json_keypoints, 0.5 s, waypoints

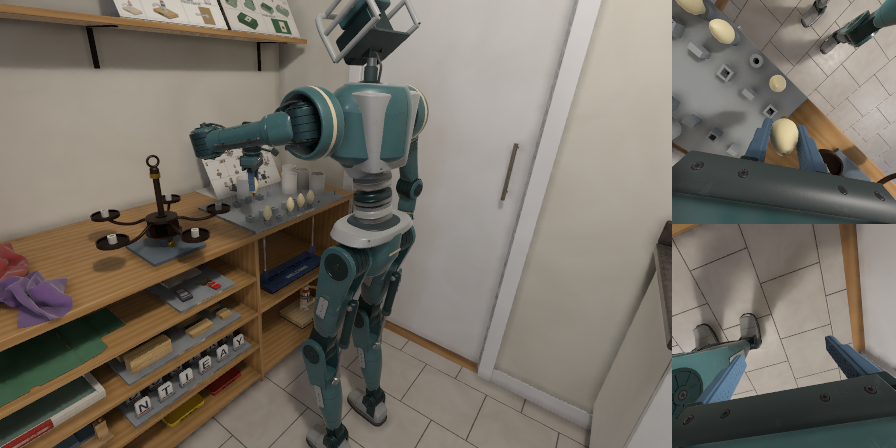R 83 -329 482, 0 0 -100, 0 -100 0, 110. L 484 80 975, 0 -1 -100, -58 82 0, 33. Base. Camera -626 871 1421, 60 -69 -41, -74 -67 5
{"right": {"points": [82.4, -328.7, 601.9, 82.7, -264.0, 481.8, 83.2, -394.0, 482.1]}, "left": {"points": [484.8, 81.3, 1095.3, 469.0, 101.9, 975.2, 499.6, 58.7, 975.4]}, "base": [0.0, 0.0, 0.000]}

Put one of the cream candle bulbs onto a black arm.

{"right": {"points": [82.3, -329.0, 602.0, 82.5, -264.3, 481.8, 83.0, -394.3, 482.1]}, "left": {"points": [499.8, 192.3, 1129.0, 476.8, 191.5, 1009.1, 521.3, 190.4, 1008.8]}}
